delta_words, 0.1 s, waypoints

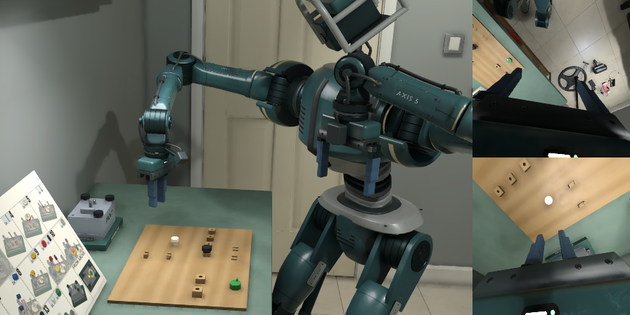R -188 547 1368, -1 100 1, -42 0 -91, 29. L 219 357 1026, 0 100 0, 60 0 -80, 110. Base. Camera 671, 1 30 95, 100 -3 0

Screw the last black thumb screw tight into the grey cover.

R right 67 down 1 near 43 ccw 20 L left 1 B500500500
